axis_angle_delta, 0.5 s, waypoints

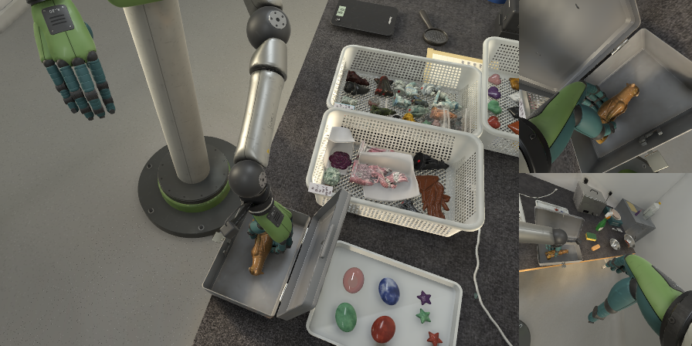R 486 -140 427, 0 0 -100, 100 10 0, 96, tips 15 -12 123, 21 106 124, 4 106 125, -13 107 122, -28 104 102. L 678 85 29, -19 -21 -96, -68 -68 29, 41, tips 15 -21 124, 21 -78 125, 4 -74 125, -12 -69 122, -27 -72 109. Camera 1034 -49 896, -52 18 -84, 34 94 0

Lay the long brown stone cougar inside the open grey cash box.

left position: 0.1 0.2 3.8; rotation: -0.27 -0.93 0.26 0.1; gripper: 4.9; thumb: 0.0 0.5 0.0; index: 0.0 -0.4 0.0; middle: 0.0 -0.3 0.0; ring: 0.0 -0.6 0.0; little: 0.0 -0.6 0.0
